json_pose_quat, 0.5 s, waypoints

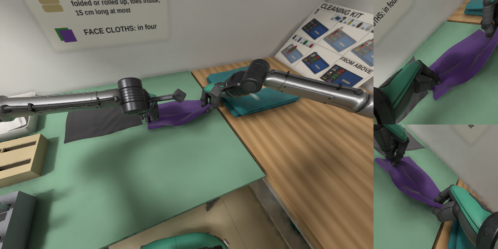R 551 -174 830, 0 6 -100, 92 38 2, 0, tips 16 44 122, 20 59 125, 5 57 125, -13 53 122, -27 55 109. L 543 22 817, 2 -5 -100, -100 2 -2, 0, tips 13 -52 123, 23 -50 125, 4 -53 126, -12 -47 122, -28 -49 110. Base. Head -10 38. Camera 174 -15 1216, 63 -14 -77, -17 -98 4
{"right": {"position": [0.551, -0.174, 0.830], "rotation": [0.016, -0.556, -0.831, -0.023], "gripper": 0.000, "thumb": [0.016, 0.044, 0.122], "index": [0.020, 0.059, 0.125], "middle": [0.005, 0.057, 0.125], "ring": [-0.013, 0.053, 0.122], "little": [-0.027, 0.055, 0.109]}, "left": {"position": [0.543, 0.022, 0.817], "rotation": [0.010, 0.698, -0.715, 0.024], "gripper": 0.000, "thumb": [0.013, -0.052, 0.123], "index": [0.023, -0.050, 0.125], "middle": [0.004, -0.053, 0.126], "ring": [-0.012, -0.047, 0.122], "little": [-0.028, -0.049, 0.110]}, "base": [0.000, 0.000, 0.000], "head": [-0.174, 0.665]}

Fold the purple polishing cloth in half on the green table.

{"right": {"position": [0.542, -0.174, 0.824], "rotation": [0.017, -0.555, -0.831, -0.022], "thumb": [0.019, 0.066, 0.110], "index": [0.020, 0.043, 0.119], "middle": [0.005, 0.050, 0.122], "little": [-0.027, 0.054, 0.109]}, "left": {"rotation": [0.009, 0.699, -0.715, 0.025], "thumb": [0.019, -0.079, 0.108], "index": [0.019, -0.033, 0.117], "middle": [0.005, -0.042, 0.121], "little": [-0.028, -0.050, 0.110]}, "head": [-0.176, 0.665]}
